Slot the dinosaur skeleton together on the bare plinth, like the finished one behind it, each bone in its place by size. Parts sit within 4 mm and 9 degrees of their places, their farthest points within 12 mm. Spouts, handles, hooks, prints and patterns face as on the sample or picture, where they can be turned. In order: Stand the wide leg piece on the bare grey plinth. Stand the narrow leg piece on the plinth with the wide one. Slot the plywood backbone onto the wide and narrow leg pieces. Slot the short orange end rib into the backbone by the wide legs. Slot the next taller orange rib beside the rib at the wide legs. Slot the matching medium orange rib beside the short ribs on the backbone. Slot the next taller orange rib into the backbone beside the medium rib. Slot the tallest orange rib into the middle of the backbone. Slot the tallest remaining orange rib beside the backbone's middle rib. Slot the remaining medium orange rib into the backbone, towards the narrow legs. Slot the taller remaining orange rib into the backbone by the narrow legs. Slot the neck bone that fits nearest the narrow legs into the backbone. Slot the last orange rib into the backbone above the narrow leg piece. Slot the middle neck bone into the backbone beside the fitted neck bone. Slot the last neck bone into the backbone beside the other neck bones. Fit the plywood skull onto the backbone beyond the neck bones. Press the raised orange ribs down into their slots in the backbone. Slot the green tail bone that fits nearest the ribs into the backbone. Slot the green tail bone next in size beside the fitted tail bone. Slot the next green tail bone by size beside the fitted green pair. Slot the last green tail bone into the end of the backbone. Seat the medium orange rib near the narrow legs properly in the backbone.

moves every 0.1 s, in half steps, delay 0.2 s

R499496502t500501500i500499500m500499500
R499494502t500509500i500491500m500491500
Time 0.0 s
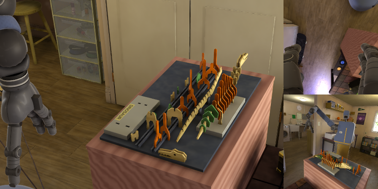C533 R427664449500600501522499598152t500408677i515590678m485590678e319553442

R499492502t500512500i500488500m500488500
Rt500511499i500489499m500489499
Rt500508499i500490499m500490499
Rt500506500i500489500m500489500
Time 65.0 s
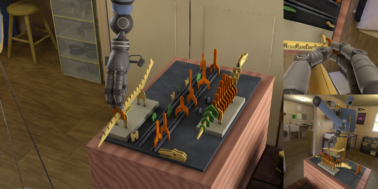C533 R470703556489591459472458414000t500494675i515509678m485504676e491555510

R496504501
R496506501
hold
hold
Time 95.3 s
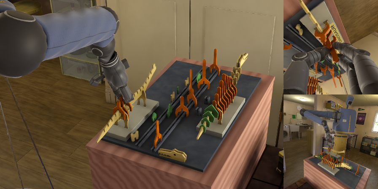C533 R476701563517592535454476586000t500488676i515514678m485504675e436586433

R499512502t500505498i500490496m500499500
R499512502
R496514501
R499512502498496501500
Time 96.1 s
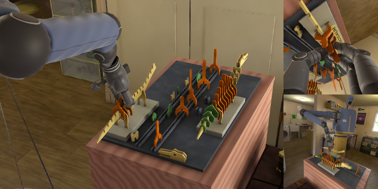C533 R476705563516592535453476585000t500489675i515515678m485504675e437588434

R497500503t500500501i500499500
Rt500499500i500502500m500502500
Rt500497500i500503500m500503500
R497498503t500496500i500504500m500505500
hold
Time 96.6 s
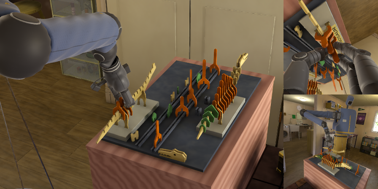C533 R476705563516592535453476585000t500488676i515516678m485505675e437588434

R496490501t500497500i500501500
R496480501t500495500i500501500m500506501
R499464502t500495501i500501500m500509502
R499450504t500496501m500509502
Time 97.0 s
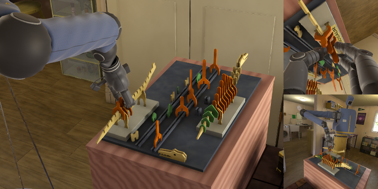C533 R476704563516592535453476585008t500484676i515519678m485509675e437587434

R507440509500502500500m500507502
R517440516500506500500m500504501
R533450528500514500500t500499500
R549464540502520499500
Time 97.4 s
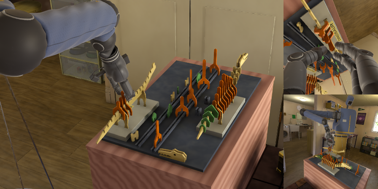C533 R478693564517592535454476586018t500479677i515520678m485519678e437584434

R571480553502528499500m500501500e570482549
R584490564500534500500e587480571
R592494570499536498500e594488582
R593498572501536498500e588496583
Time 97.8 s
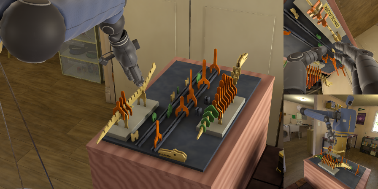C533 R491687574523592532470475592019t500478677i515520678m485520678e453580446

R595496573501538498500e586494592
R592496570501538498500e581494596
R592496568501538496500e573498596
R589498566501536496500e567498598
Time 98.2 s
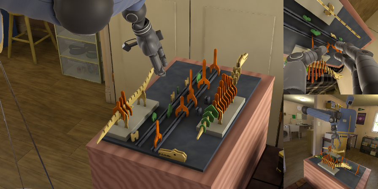C533 R513687589531592525497475597019t500478677i515520678m485520678e472578467

R574506558501530498500e553500585
R559514548501524498500
R540526530499516496500
R524536518499510496500
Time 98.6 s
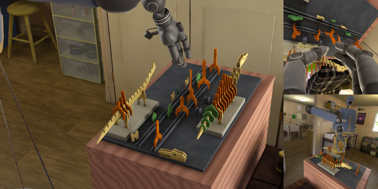C533 R531689603537591517521474594019t500478677i515520678m485520678e485577487

R508530508499506498500
R501518502
hold
R496502501
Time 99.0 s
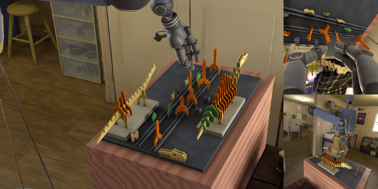C533 R537695606539591514527474593019t500478677i515520678m485520678e487581493

R496498501
hold
hold
hold
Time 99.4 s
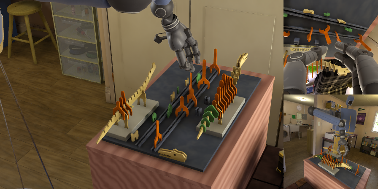C533 R537696606539591514527474593019t500478677i515520678m485520678e487582492

R496504501
R496512501
R498522501
R498534501
R496548501e502528499
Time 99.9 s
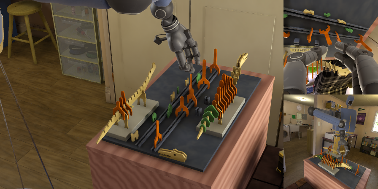C533 R536699606539591514527474593019t500478677i515520678m485520678e487584493

R496556501e502528501
R498550501
R496540501
R496526501
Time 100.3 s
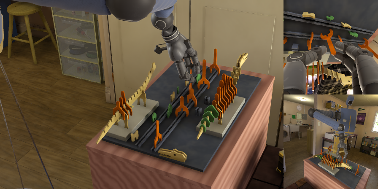C533 R537710606539591514527474593019t500478677i515520678m485520678e488590494

R499514502
R498506501
R496500501
hold
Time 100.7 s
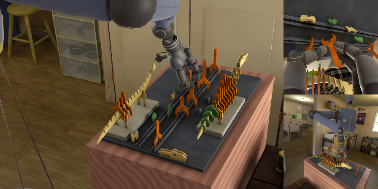C533 R537716606539591514527474593019t500478677i515520678m485520678e488593494

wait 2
Rt500504500i500495500m500496500
Rt500505500i500494500m500495500
Rt500505500i500494500m500495500
Rt500505500i500494500m500495500
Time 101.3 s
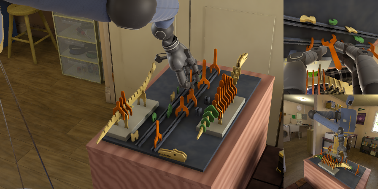C533 R536716606539591514527474593015t500480677i515518678m485519678e488593494

Rt500505500i500494500m500495500
Rt500501500i500499499m500495500
Rt500499500m500495500
Rm500495500
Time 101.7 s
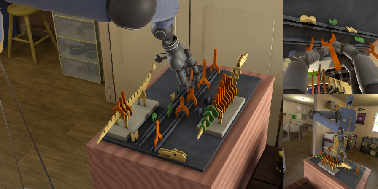C533 R536716606539591514527474593006t500485677i515513679m485513678e488593494

R499496502t500504499i500496499m500499499
Rt500508497i500494498m500498498
Rt500511496i500491498m500497498
Rt500509496i500491497
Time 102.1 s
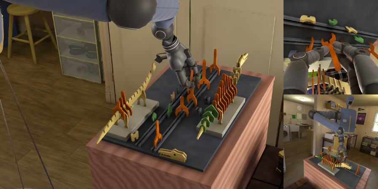C533 R537716606539591514527474593003t500485677i515513678m485508678e488593494

hold
Rt500506498
Rt500503499i500492497m500502500
Rt500502500i500493498m500503501
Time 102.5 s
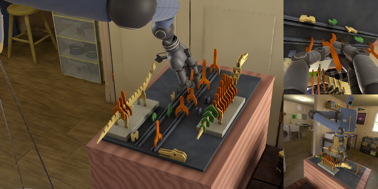C533 R537716606539591514527474593000t500487676i515514679m485506676e488593494

Rt500502499
R496496501i500494498
R496490501
R496480501500498500500
R491464496500496500500
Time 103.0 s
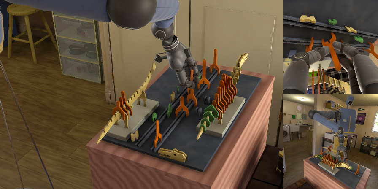C533 R536715606539591514527474593002t500486677i515513679m485508677e488592494

R483448490499494498500e490470474
R468430482499490498500
R450420470499484498500
R429420455499476498500t500504499
